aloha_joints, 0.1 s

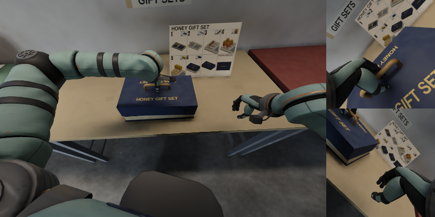R joints 47 66 -26 135 87 -103 83, 452 -200 141, 0 1 -100, 96 26 0, 22, tips 13 22 104, 18 57 105, 3 56 105. L joints 91 59 -76 114 88 -101 123, 535 145 132, -4 0 -100, -97 -23 4, 18, tips 13 -24 104, 18 -53 105, 3 -55 105. Torso joints 199. Base. Camera 164 18 509, 55 16 -82, 22 -97 -4
[1.583, 1.027, -1.322, 1.992, 1.533, -1.771, 2.151, 0.22, 0.013, -0.024, 0.104, 0.018, -0.053, 0.105, 0.003, -0.055, 0.105, 0.815, 1.146, -0.456, 2.353, 1.520, -1.802, 1.445, 0.27, 0.013, 0.022, 0.104, 0.018, 0.057, 0.105, 0.003, 0.056, 0.105, 0.199, 0.000, 0.000, 0.000]

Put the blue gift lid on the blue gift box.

[1.593, 1.031, -1.319, 1.995, 1.540, -1.777, 2.152, 0.34, 0.013, -0.020, 0.104, 0.018, -0.059, 0.106, 0.003, -0.059, 0.105, 0.815, 1.146, -0.456, 2.354, 1.520, -1.801, 1.445, 0.27, 0.013, 0.022, 0.104, 0.018, 0.057, 0.105, 0.003, 0.056, 0.105, 0.199, 0.000, 0.000, 0.000]
